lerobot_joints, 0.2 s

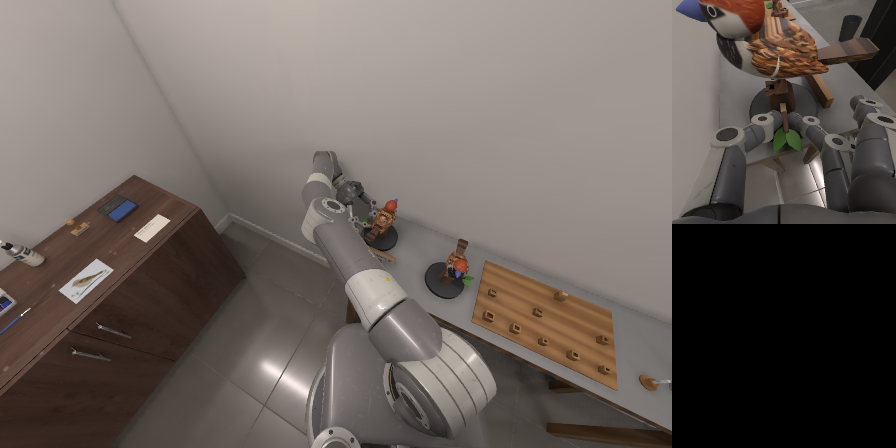R joints -38 94 -60 41 -103 -136 100, 605 68 912, -53 -66 -53, -73 67 -11, 4, tips 0 -14 176, 30 95 177, 0 13 179, -30 97 176. Torso joints 860. Base. Camera 12 162 1719, 57 4 -82, 7 -100 0
{"j1.pos": -38.3, "j2.pos": 94.4, "j3.pos": -59.9, "j4.pos": 40.7, "j5.pos": -103.4, "j6.pos": -135.8, "j7.pos": 100.0, "grip.pos": 2, "thumb_x.pos": 0.0, "thumb_y.pos": -13.8, "thumb_z.pos": 176.3, "index_x.pos": 30.3, "index_y.pos": 94.8, "index_z.pos": 176.6, "middle_x.pos": 0.0, "middle_y.pos": 13.3, "middle_z.pos": 178.6, "ring_x.pos": -30.3, "ring_y.pos": 96.9, "ring_z.pos": 175.8, "t1.pos": 860.4, "forward.pos": 0.0, "left.pos": 0.0, "turn_left.pos": 0.0}

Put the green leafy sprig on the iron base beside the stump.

{"j1.pos": -43.0, "j2.pos": 91.9, "j3.pos": -64.3, "j4.pos": 51.6, "j5.pos": -104.1, "j6.pos": -124.5, "j7.pos": 87.7, "grip.pos": 0, "thumb_x.pos": 0.0, "thumb_y.pos": -6.6, "thumb_z.pos": 173.7, "index_x.pos": 30.3, "index_y.pos": 94.5, "index_z.pos": 176.7, "middle_x.pos": 0.0, "middle_y.pos": 2.9, "middle_z.pos": 174.5, "ring_x.pos": -30.3, "ring_y.pos": 97.2, "ring_z.pos": 175.7, "t1.pos": 861.1, "forward.pos": 0.0, "left.pos": 0.0, "turn_left.pos": 0.0}
